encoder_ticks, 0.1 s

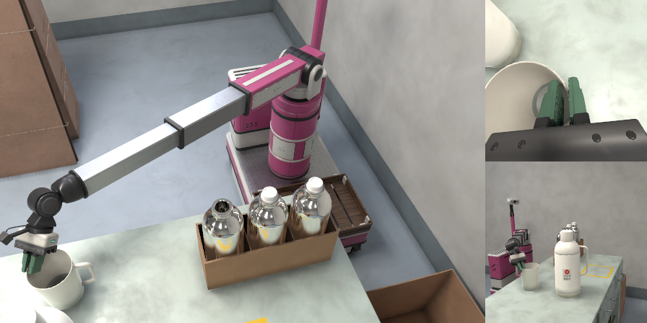R joints 58 97 298 329 24 -56 150, 667 -1054 942, 63 -38 -68, -55 -84 -4, 11. Camera 1358 -646 1997, -65 18 -74, 26 97 0
2709,3155,298,329,2317,1414,3755,11

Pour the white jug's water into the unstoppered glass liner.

2709,3155,298,329,2317,1414,3755,0
